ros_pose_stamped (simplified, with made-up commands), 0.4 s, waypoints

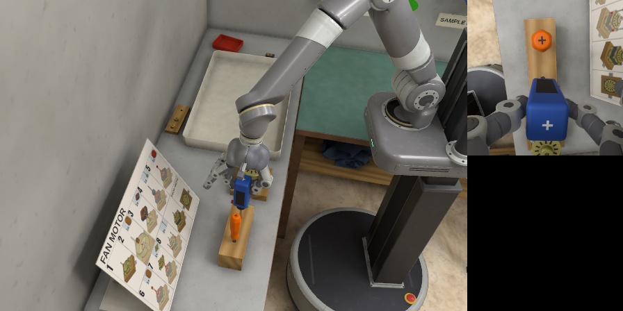R 542 238 226, 6 5 -100, 96 -28 4, 35, tips 0 -30 175, 30 95 176, 0 28 178, -30 94 177. Camera 572 1062 1255, 0 -67 -74, -100 -4 3
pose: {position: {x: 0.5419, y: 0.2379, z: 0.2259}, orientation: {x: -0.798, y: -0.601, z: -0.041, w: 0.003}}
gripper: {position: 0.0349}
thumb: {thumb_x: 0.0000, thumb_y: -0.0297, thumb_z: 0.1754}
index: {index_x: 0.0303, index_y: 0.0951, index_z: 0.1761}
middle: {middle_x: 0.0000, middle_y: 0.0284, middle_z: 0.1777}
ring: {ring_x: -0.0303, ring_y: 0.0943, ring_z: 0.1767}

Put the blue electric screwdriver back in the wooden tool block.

pose: {position: {x: 0.5410, y: 0.2380, z: 0.1984}, orientation: {x: -0.798, y: -0.601, z: -0.042, w: 0.003}}
gripper: {position: 0.0200}
thumb: {thumb_x: 0.0000, thumb_y: -0.0022, thumb_z: 0.1651}
index: {index_x: 0.0303, index_y: 0.0956, index_z: 0.1762}
middle: {middle_x: 0.0000, middle_y: -0.0161, middle_z: 0.1558}
ring: {ring_x: -0.0303, ring_y: 0.0942, ring_z: 0.1768}
